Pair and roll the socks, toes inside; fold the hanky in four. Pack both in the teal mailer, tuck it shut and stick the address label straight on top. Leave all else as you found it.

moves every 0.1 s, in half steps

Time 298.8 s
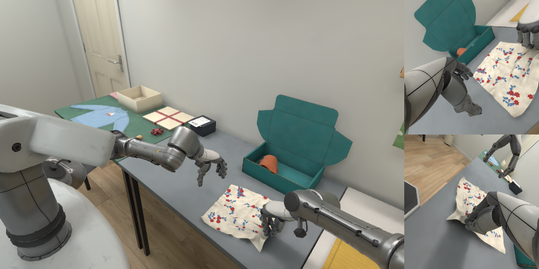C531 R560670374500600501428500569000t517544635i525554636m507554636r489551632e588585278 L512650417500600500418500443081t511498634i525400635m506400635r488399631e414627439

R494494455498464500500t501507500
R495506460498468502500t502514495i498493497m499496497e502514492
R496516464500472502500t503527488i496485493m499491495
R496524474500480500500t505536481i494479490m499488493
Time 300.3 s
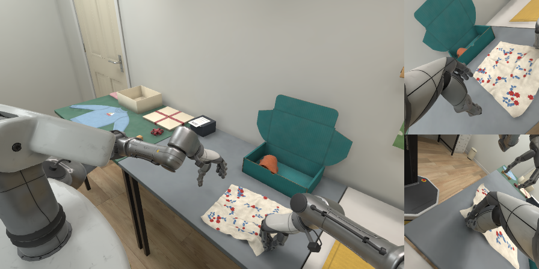C531 R559675364500600500413500549000t519551633i526558636m506550633r488555632e589590275 L512650417500600500418500443081t511498634i525400635m506400635r488399631e414627439

Rt501517493i496485494
Rt501510496i496488496m500501500
Rt500508496i496489496
Rt500506498i497490497
Rt500508497i497489496
Rt501512495i497487495m501500500
Rt500506497i497490496m500502501
Rt500506497
Rt500509497i497489496m500501501
Rt502517492i496484493m500498499
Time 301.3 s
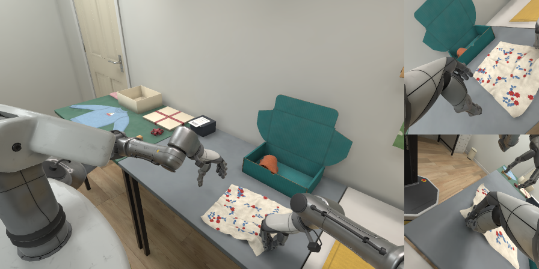C531 R559675364500600500413500549000t519551633i526558637m506550633r488555632e589590275 L512650417500600500418500443081t511498634i525400635m506400635r488399631e414627439

Rt501517492
Rt500508497i497489496m500501501
Rt501512495i496487495m500500501
Rt501513494i496486494m500499500
Rt500507497i497489496m500501500
Rt500506498i498490497
Rt501511495i497487495m500501500
Rt501512495
Rt500508497i497489496m500501501
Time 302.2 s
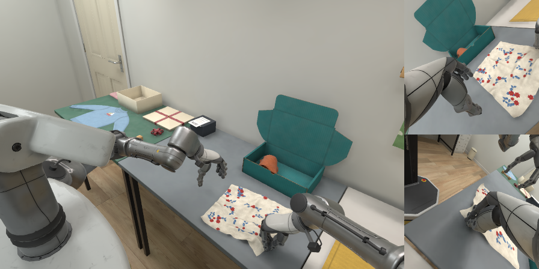C531 R559675364500600500413500549000t519552633i526559637m506550633r488555632e589590275 L512650417500600500418500443081t511498634i525400635m506400635r488399631e414627439

Rt501512495i496487495m500499500
Rt501512495m500499500
Rt500508497i497489496m500501501
R498498498t499503499i498493498m501506502r500504501
R499498496t496482503i502514502m501523505r500518503
R499494494t494465503i502531501m501545505r500538501
R500490492t492451501i499538499m501545502r500539499
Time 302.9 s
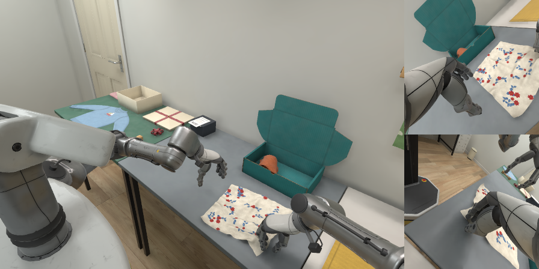C531 R559675364500600500413500549034t515530636i528578639m507581639r488581634e589590274 L512650417500600500418500443081t511498634i525400635m506400635r488399631e414627439

R500482490t494465498i499528497m499528497r500527497
R500474490i497515497m499511497
R500460492r500504499
R499444494e498470491
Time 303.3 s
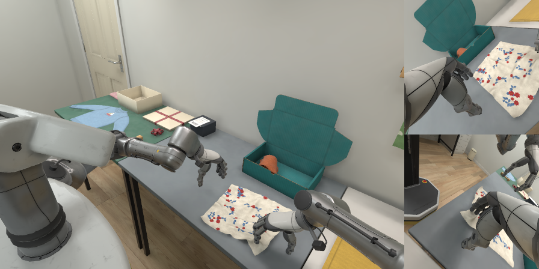C531 R559669362500600500413500549080t511503634i525599635m506599636r488600631e589588272 L512650417500600500418500443081t511498634i525400635m506400635r488399631e414627439

R501440504497514497500 L504502499500496500500
R502450519490540491500 L517506498500488500500
R505462532482560488500 L530510497500480500500
R506464536480568487500e487438532 L534512495502478500500
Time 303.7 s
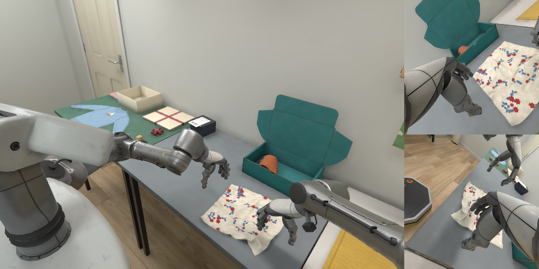C531 R561659366505599490432510572081t511503634i525600635m506599636r488600631e588578272 L516651416500600499424499435081t511498634i525400635m507400635r488399631e419629438

R506466538483568486500 L532510495502478500500
R506470536483568486500 L530510495500480500500
R506476534487568487500 L530508497500480498500
R507482532494568488500 L531510497500480498500
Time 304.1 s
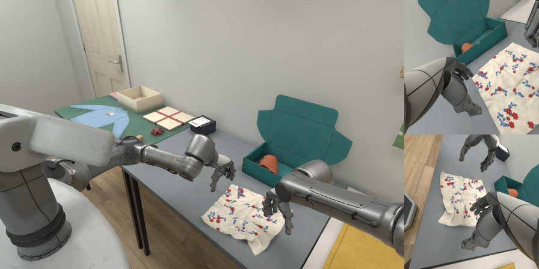C531 R563653373505597476475524594081t511503634i525600635m506599636r488600631e585567280 L523654416500600499434500425081t511498634i525400635m507400635r488399631e429631436

R507488530506568491500 L524508495502484500500
R510494527516568493500 L511504496502492500500
R509500525522568493500
R507506524522568493500 L498498500
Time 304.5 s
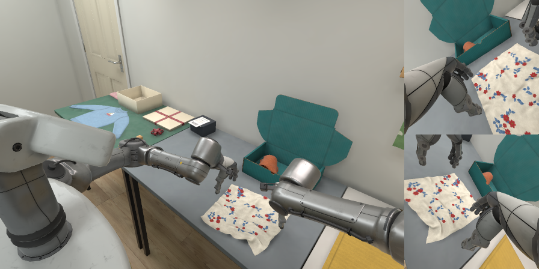C531 R565653379500599485523514596081t511503634i525600635m506599636r488600631e585568281 L526655415500600500438500421081t511498634i525400635m507400635r488399631e434632434

R505510524524568493500
R504512526524568493500e505544530
R504510519520554494500e503536530
hold
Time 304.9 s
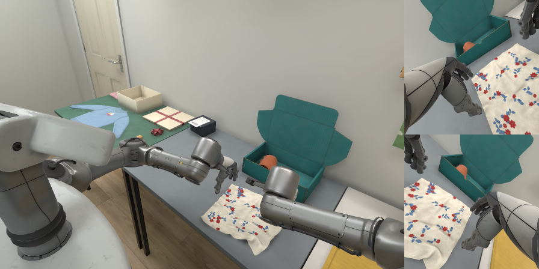C531 R566655384500600500561500579081t511503634i525600635m506599636r488600631e586576285 L526655416500600500438500421081t511498634i525400635m507400635r488399631e434632434

R498502502502508498500
hold
hold
hold
R496530499t501505500i500496500m500497500r500496500 L498528498t500497500i500504500m500504500r500504500
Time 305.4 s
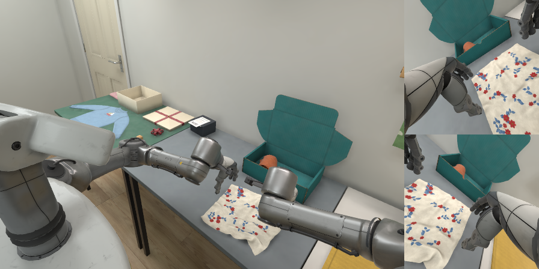C531 R566655384500600500562500579081t511503634i525600635m506599636r488600631e586577286 L526655415500600500438500421081t511498634i525400635m507400635r488399631e434632434

R494558499502500498500t501507500i500495500m500495500r500495500 L498558498500500498500t501496500i500506500m500505500r500506500
R494572499i500495500r500495500 L498574498i500506500m500505500e479536491
R494568499502500498500t501506500i500495500m500495500r500495500 L498568498502500498500t501496500i500506500m500505500r500506500e481530492
R494562499t501505501i500495500m500495500r500495500 L497560497t501496500i500506500m500505500r500505500e486528491
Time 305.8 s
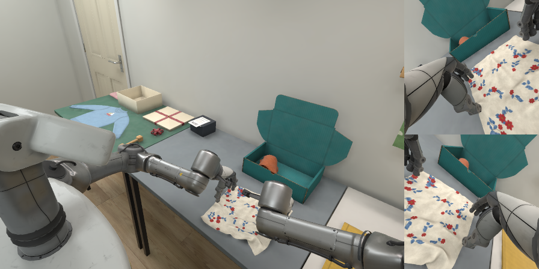C531 R565668385501600501562499579068t512510634i525594635m506594636r488595631e587587288 L526668415501600501438501421071t511494634i525407635m506406635r488406631e431638432

R495554497502502498500t501505501i500495500m500495500r500495500 L497554497502502498500t501496500i500506500m500505500r500505500
R497544497t501504500i500495500m500495500r500495500e500530510 L498544498t501496500i500505500m500505500r500505500
R498534500i500495500m500495500r500495500e500522510 L498534500500500498500t501496500i500505500m500505500r500505500
R500518500t500503500i500495500m500495500r500495500e499514506 L498518500t501495500i500505500m500505500r500505500
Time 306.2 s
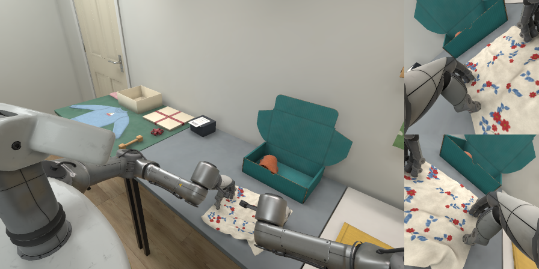C531 R565678385502600502562497578057t513515634i525588635m506588636r489588631e587594290 L526678415501600502438502422060t512489634i525414635m506412635r489412631e428643430

Rt501504500i500495500m500495500r500495500e500510502 Lt501495500i500505500m500505500r500505500
Ri500495500m500494499r500495500 Lt501495500i500505500m500505500r500505500
R500506500500500500500t501504500i500495500m500494500r500495500 Lt501495500i500505500m500505500r500505500
Ri500495500m500495500r500495500 L500506500500500500500i500504500m500505500r500505500
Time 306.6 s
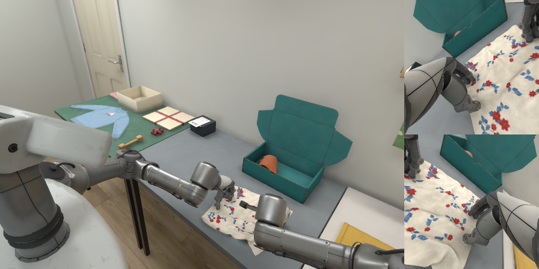C531 R565678384501600501562498578049t513516634i525582635m506581635r489582631e587594290 L525678415501600501438502422053t512488634i525420635m506418635r489418631e428643430

R500506500500500500500i500495500m501495500r500495500 Lt501494500i500504500m500505500r500505500
Rt501505500i500495500m501495500r500495500 L500506500i500504500m500505500r500504500
R500504500i500495500m500495500r500495500 L500506500500500500500t501494500i500504500m500504500r500504500
R500504500500500500500i500495500m500495500r500495500 Li500504500m500504500r500504500
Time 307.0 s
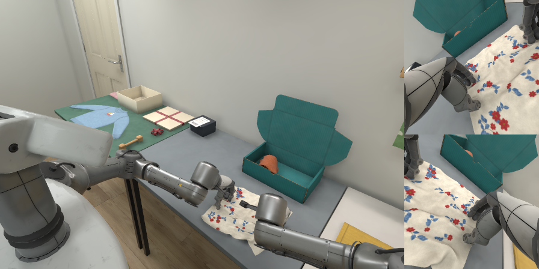C531 R565678384501600501562499578042t513517634i525576635m507575635r489576631e587594290 L526678415501600501438501422046t513486634i524424635m506424635r489424631e429643430

Rt501506500i500495500m500495500r500495500 Lt501494500i500504500m500504500r500504500
Ri500495500m500495500r500495500 Lt501494500i500504500m500504500r500504500
Rt501505500i500495500m500495500r500495500 L498504500500500502500t501494500i500504500m500504500r500504500
Rt501506500i500495500m500495500r500495500 Lt501493500i500504500m500504500r500504500
